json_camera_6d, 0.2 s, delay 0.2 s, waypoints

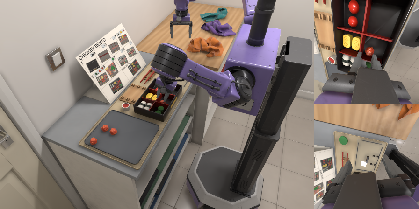R 140 -408 1336, 4 72 69, 100 2 -7, 94. L 26 -39 1170, -18 63 75, 88 44 -16, 31. Base. Camera 850, -4 -72 -69
{"right": {"position": [0.140, -0.408, 1.336], "rotation": [0.063, -0.689, 0.722, 0.997, 0.016, -0.073], "gripper": 0.094}, "left": {"position": [0.026, -0.039, 1.170], "rotation": [0.431, -0.636, 0.640, 0.884, 0.440, -0.158], "gripper": 0.031}, "base": [0.000, 0.000, 0.000]}

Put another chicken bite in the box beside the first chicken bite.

{"right": {"position": [0.140, -0.408, 1.335], "rotation": [0.064, -0.690, 0.721, 0.997, 0.016, -0.072], "gripper": 0.094}, "left": {"position": [-0.084, -0.005, 1.092], "rotation": [0.318, -0.664, 0.677, 0.941, 0.306, -0.143], "gripper": 0.030}, "base": [0.000, 0.000, 0.001]}
